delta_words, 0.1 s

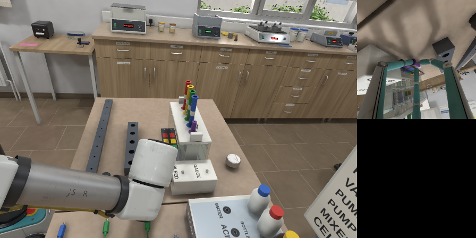R -20 497 479, -1 73 69, -63 -54 56, 22, tips 0 -17 199, 15 9 199, -15 9 200. Base. Camera 526, 6 55 83, 100 -10 0

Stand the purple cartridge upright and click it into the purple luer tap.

R down 6 away 2 tipaway 0 open 1t500500500i500500500m500500500 B500500500
